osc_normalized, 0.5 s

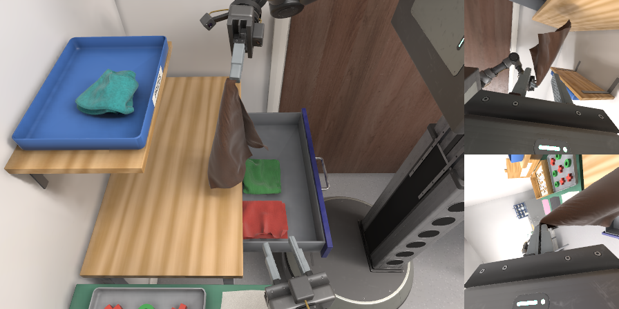R 491 16 1172, 13 90 -41, -5 -40 -91, 2. L 403 291 973, 26 -96 -9, 97 26 0, 42. Base. Camera 477 516 1557, 3 -61 -79, -100 -2 -2

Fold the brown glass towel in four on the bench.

[0.001, 0.000, 0.061, 0.000, 0.000, 0.000, 0.92, -0.003, -0.001, 0.004, 0.000, 0.000, 0.000, 0.24, 0.000, 0.000, 0.000]
